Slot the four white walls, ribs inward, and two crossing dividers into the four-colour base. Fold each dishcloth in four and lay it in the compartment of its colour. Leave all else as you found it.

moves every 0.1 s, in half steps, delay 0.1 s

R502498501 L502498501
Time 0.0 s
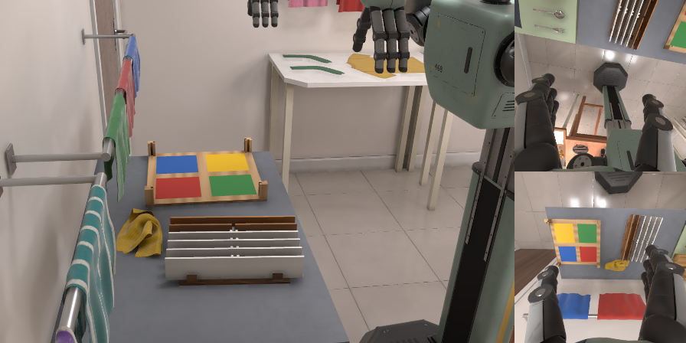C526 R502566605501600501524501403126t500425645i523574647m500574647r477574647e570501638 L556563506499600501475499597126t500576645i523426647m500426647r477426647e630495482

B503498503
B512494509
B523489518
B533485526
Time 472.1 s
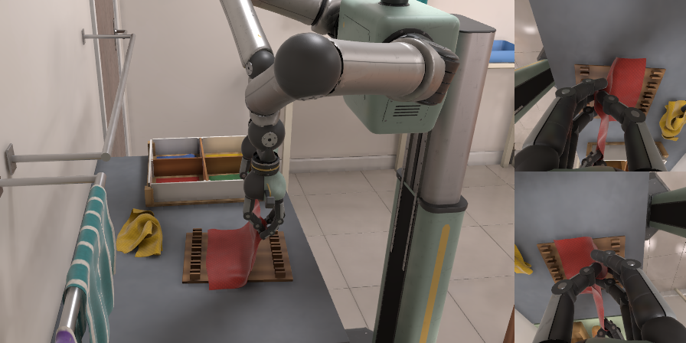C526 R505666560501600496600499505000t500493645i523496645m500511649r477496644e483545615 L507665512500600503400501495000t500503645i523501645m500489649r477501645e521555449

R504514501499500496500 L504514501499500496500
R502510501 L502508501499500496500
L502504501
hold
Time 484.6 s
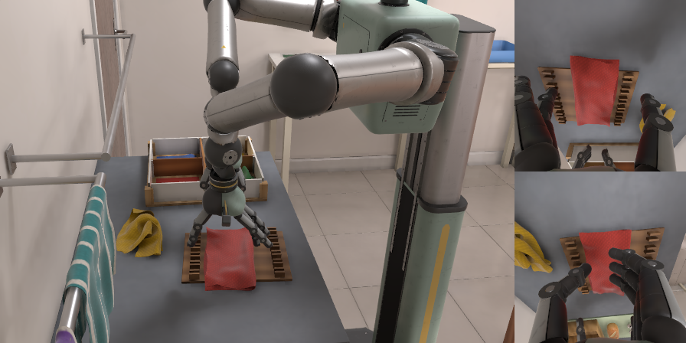C526 R483672556501600491600499505026t500477645i523521647m500521647r477521647e479560625 L485671508500600509400500495126t500573646i523401633m500427647r477404635e520562448

Rt500485504i500519503m500515504r500519503
Rt500469505i500546502m500534504r500549500
Rt500456501i500568488m500545500r500563491
Rt500459496i500555484m500538496r500556484
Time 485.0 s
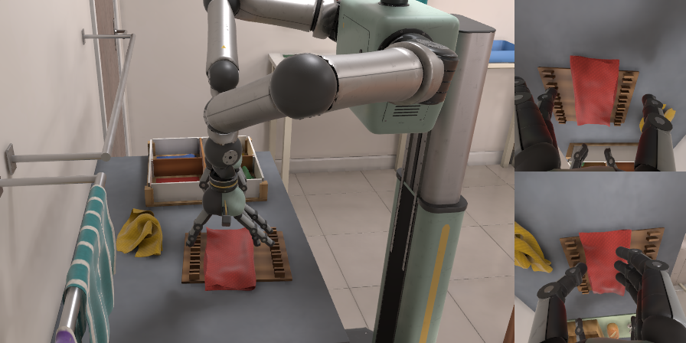C526 R483672556501600491600499505041t500470648i523532649m500529650r477532649e479560625 L485671508500600509400500495126t500576645i523397629m500426647r477398629e520562448

Ri500530486r500537482
Rt500485495i500513491
Ri500511492r500510492
Ri500509493
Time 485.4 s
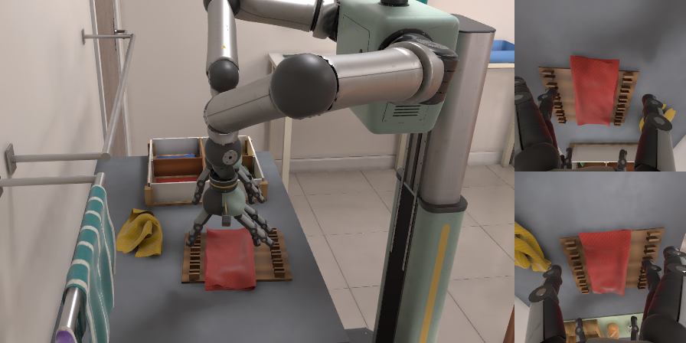C526 R483672556501600491600499505125t500429647i523593637m500572648r477596635e479560625 L485671508500600509400500495126t500576645i523397629m500426647r477398629e520562448

Rt500502499m500498499 L502498501500498500500t500497500m500503500
R500500500500496500500t500506500m500494500r500501499 L505498505500494500500t500493500m500507500
R497500497500490500500t500509500m500491500 L510500506500490500500t500490500m500510500
R497500495498488500500t500510500m500490500 L510500508500488500500t500489499m500510499
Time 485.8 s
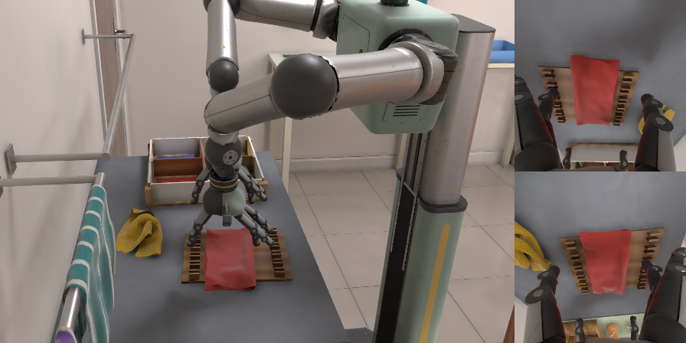C526 R483672556501600491600499507124t500428645i523601631m500570647r477603629e479560625 L485671508500600509400500493125t500572646i523397629m500430647r477398629e520563448

R496500493498484500500t500510500m500489500 L513502509500486502500t500491499m500510499
R494502493500480500500t500508499m500490499 L515502511500482502500t500492499m500510499
R494502491500480500500t500506499m500490499 L517500512500478500500t500494500m500511500
R493502489498480500500t500506500m500489500 L517500512500478500500t500494500m500511500
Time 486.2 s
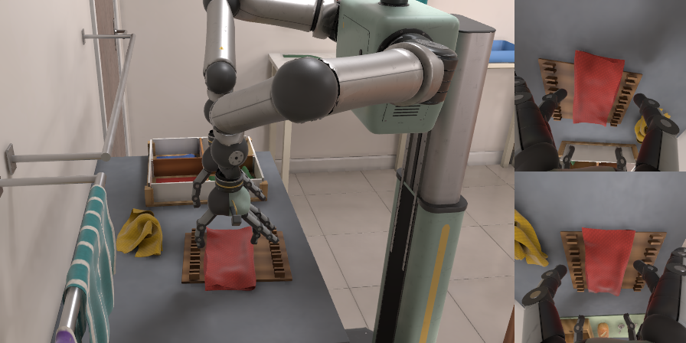C526 R482672554502600491599499517103t500438645i523601631m500559647r477603629e479560623 L487672510498600510401500484102t500562645i523397629m500442646r477398629e520564447

R494502491498478500500t500507500m500489500 L515502513502480501500t500493500m500511500
R492504492498478500500t500508500m500488500e501496485 L517502512502478501500t500492500m500511500
R492504492498478500500t500509500m500488500 L517502512500478500500t500492500m500512500
R493502489498478499500t500509500m500488500 L515502513500480500500t500491500m500512500
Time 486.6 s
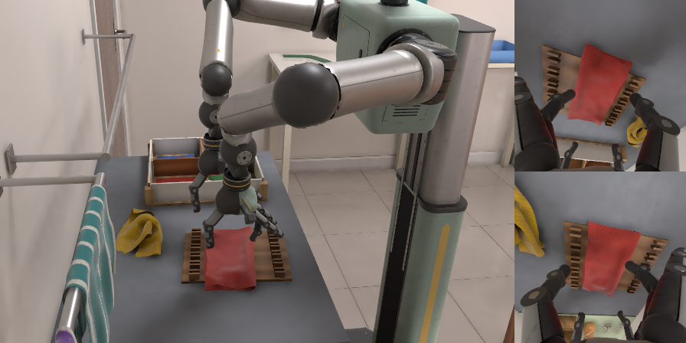C526 R480674552504599490594499534080t500446645i523601631m500544646r477603629e479559620 L491672512496599510406500465080t500554645i523397629m500456646r477398629e521566447

R494502491498480499500t500509500m500488500 L515502513502480501500t500491500m500512500e497504505
R494502491498480500500t500509500m500495500 L517502510502478501500t500491500m500505500
R494502491498478500500t500509500m500495500 L517502512500478500500t500491500m500505500
R491502490498478500500t500509500m500497500 L517502512500478500500t500491500m500503500
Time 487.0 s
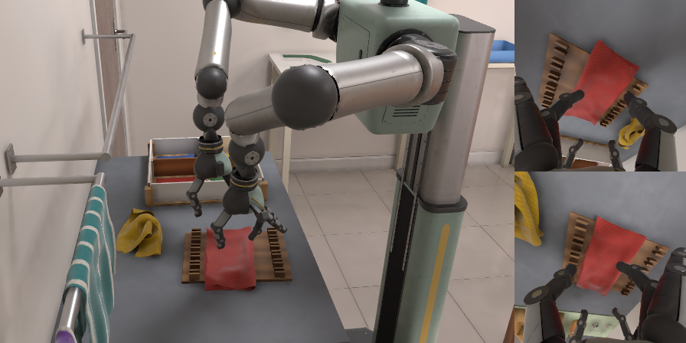C526 R478674549507599490588499547060t500454645i523601631m500532647r477603629e479559618 L493673514494599510412500453060t500546645i523397629m500468646r477398629e521567447

R492502492498480500500t500510500 L518502514502478501500t500490500
R494502491500480500500t500503500 L517502512502480501500t500497500m500501500
R496502491500478500500t500503499i500501499m500493499r500498501 L515502513500480500500t500497499i500501501m500507499r500501502
R493502489498478500500t500502500i500502498m500499500r500499500 L513502513500478500500i500501500m500501500r500499500
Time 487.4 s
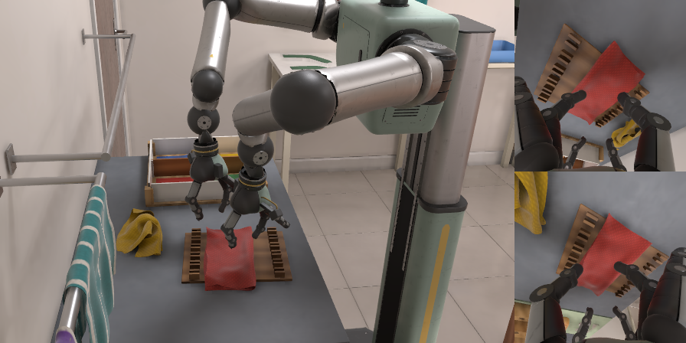C526 R476675547508599490579500561047t500464645i523601631m500529647r477603629e480559614 L497674517492599510421500438047t500536645i523397629m500471646r477398629e520568447

R496504491498478499500t500505500m500501500r500501499 L513504513500478502500t500495500
R496506491498480499500t500501500m500501500r500502499 L511504512500480502500i500499499
R500506490498478500500t500504499i500501499m500495499r500499501 L510506514500478502500t500500501m500499500
R502508489500478500500t500503500i500502498m500501500r500500501 L506508515500478502500t500497499i500497497m500505499r500501501
